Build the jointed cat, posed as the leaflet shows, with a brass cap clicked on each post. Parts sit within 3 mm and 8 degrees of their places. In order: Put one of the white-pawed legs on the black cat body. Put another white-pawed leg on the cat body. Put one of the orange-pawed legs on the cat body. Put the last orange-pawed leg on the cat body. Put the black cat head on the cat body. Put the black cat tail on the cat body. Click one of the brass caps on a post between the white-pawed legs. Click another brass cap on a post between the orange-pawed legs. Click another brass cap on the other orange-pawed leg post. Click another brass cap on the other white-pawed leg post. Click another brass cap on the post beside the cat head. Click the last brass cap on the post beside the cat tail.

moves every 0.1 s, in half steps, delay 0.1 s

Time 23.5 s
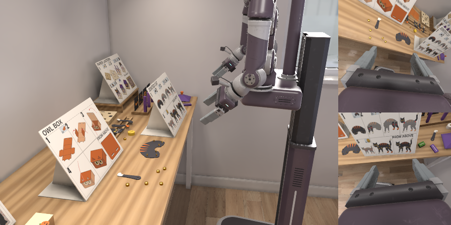C519 R566601689430571506508500600094e610491675 L533595519437566542519461590094e573489506

hold
R501504504500494498500
R500510508501484496500
R500518512499474496500
R501524516499468494460 L500498502
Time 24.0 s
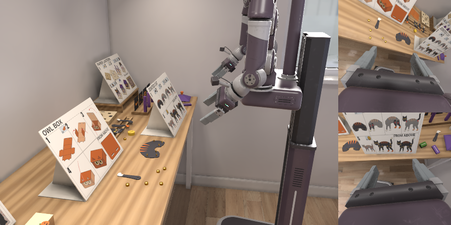C519 R566602690431572501501500600094e609492677 L533595519437566542519461590094e573489506

R502526519502464492460
R502526519502462492471
R502526519502464492500
R504526519502464492500
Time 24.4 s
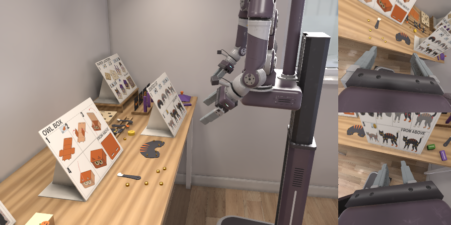C519 R566608694437575483474500597036e607496686 L533595519437566542519461590094e573489506

R504526519504464493500
R504526519504462493500
R502526519504462493500
R504524519506464493500
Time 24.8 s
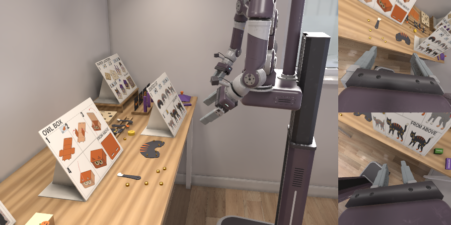C519 R567614698447579468449500586036e604502693 L533595519437566542519461590094e573489506

R504524519506464493500
R504524519505464495500
R504526521505464495500
R505526524507464495500
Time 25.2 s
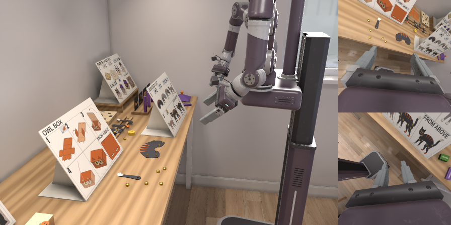C519 R568619703461582459428500569036e600508698 L533595519437566542519461590094e573489506

R506526522507462495500
R506526522507462495500
R506524522507464495500
R506524522509464496500
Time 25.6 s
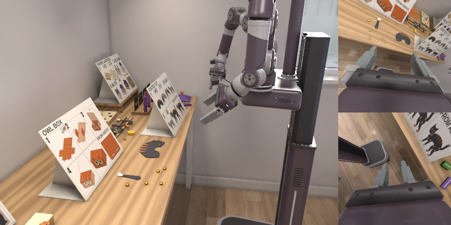C519 R569626708477585453410500544036e594516703 L533595519437566542519461590094e573489506

R505526524509464498500
R503526523509464498500
R505526524509462498500
R505524524508462500500
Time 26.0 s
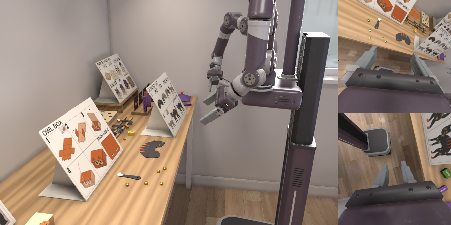C519 R570631713490588454402500522036e591521704 L533595519437566542519461590094e573489506

R505524526508464500500
R505526526508464500500
R503526525508462500500
R503526525508462500500
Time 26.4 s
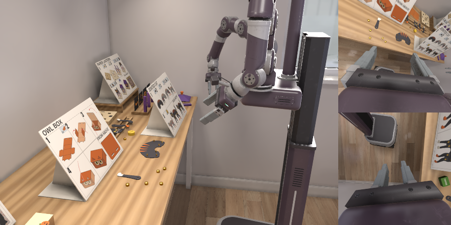C519 R571636718502590457400500494036e587527705 L533595519437566542519461590094e573489506

R505524526510464500500
R505524526510464502500
R503524525507462504500
R503526527507462504500
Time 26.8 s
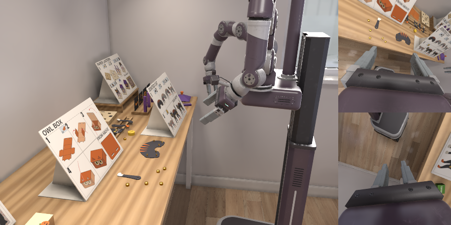C519 R571642724512593464406500467036e584533706 L533595519437566542519461590094e573489506

R503526527507464504500
R503524527507464504500
R501524525507464504500
R501524525509464504500
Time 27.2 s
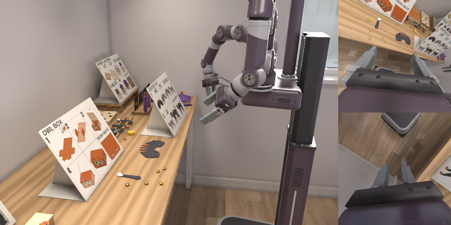C519 R572647730518594473418499443036e582538706 L533595519437566542519461590094e573489506

R501520523507468504500
R502516519505474505500
R501510513504482503500
hold
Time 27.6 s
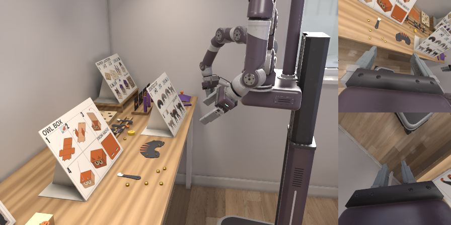C519 R572652734520596481432500427036e581542706 L532595519437566542519461590094e573489506

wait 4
R502498498
hold
R502498498
hold
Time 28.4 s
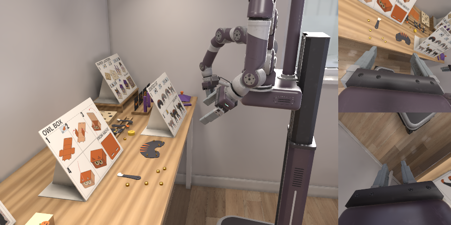C519 R572652735521596482434500425036e580542706 L533595519437566542519461590094e573489506

hold
B501500500
B506497502
B516491505
B527485509
B537480512
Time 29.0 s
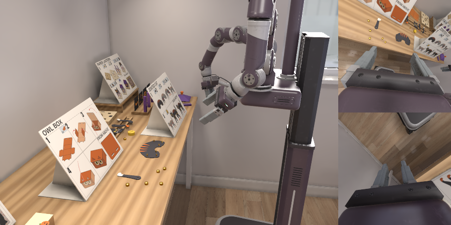C519 R570651736521596482434500425036e577542708 L532595520437565542518460590094e571489508

B546476514
B552472516
B557470517
B559469518
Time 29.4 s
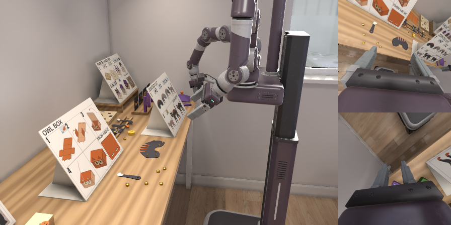C519 R549652749522596483437500422036e558542722 L519595532435566539515461591094e560489521

B559469518
B556470518
B552473516
B545476514
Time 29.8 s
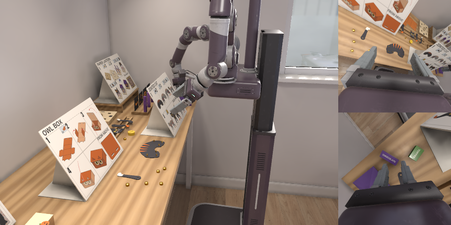C519 R521652766523596484441500419036e532542738 L503595548434566535510461591094e545489538

B537481512
B527486509
B515492505
hold
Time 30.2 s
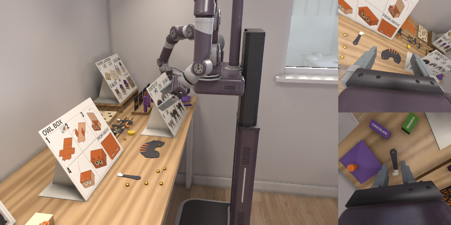C519 R501652775523596484444500417036e514542748 L491595557432566533506461592094e534489549

hold
hold
hold
hold
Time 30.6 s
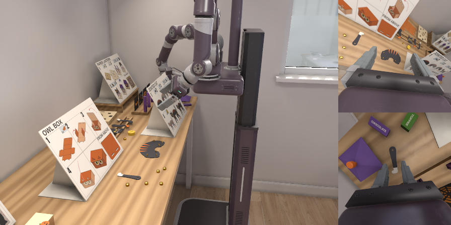C519 R501651775523596485444500417036e513542749 L491595556432566533506461592094e533489549

hold
hold
hold
R503510499
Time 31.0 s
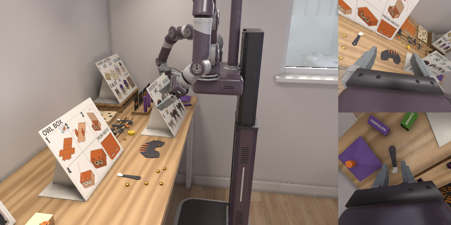C519 R500652776523596485444500417036e513542749 L491595557432566533506461592094e533489550

R499522502
R499528502
R500524500
R502514501
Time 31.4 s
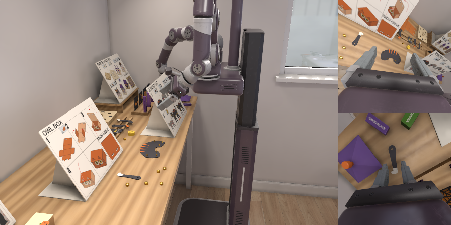C519 R500656776523596485444500417036e512546749 L491595557432566533506461592094e533489550

hold
hold
R501498498
R501500498
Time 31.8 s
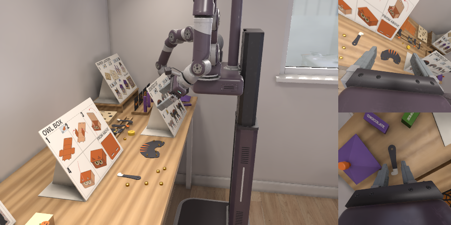C519 R500658776523596485444500417036e512548749 L491595557432566533506461592094e533489550

R507510498499500502500
R514522497
R516530497
R511530498
